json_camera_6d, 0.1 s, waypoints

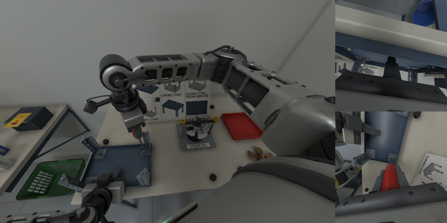R -107 65 384, 0 70 72, -49 -62 61, 29. L -194 240 438, -5 -3 100, -100 5 -5, 0. Base. Head -26 46. Camera 499, 0 -70 -72
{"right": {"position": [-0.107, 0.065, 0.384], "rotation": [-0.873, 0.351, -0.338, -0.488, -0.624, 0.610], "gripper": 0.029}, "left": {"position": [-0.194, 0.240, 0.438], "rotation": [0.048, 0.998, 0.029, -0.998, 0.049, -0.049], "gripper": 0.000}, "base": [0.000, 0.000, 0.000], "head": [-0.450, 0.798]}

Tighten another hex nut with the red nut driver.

{"right": {"position": [-0.107, 0.066, 0.386], "rotation": [-0.986, -0.116, 0.117, 0.165, -0.705, 0.689], "gripper": 0.000}, "left": {"position": [-0.195, 0.242, 0.441], "rotation": [0.049, 0.999, 0.019, -0.997, 0.049, -0.051], "gripper": 0.000}, "base": [0.000, 0.000, 0.000], "head": [-0.452, 0.796]}
